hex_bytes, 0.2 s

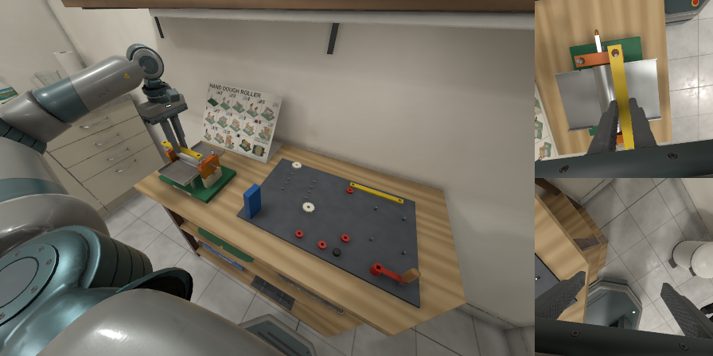R 560 361 10, 0 100 0, 29 0 -96, 128. L -310 363 530, 0 100 -1, -48 0 -88, 19. Base. Head 29 44. Camera 546, 0 70 72, 100 0 0

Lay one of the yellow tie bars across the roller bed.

800800800800800800000800800800800800800FF3800800800800800
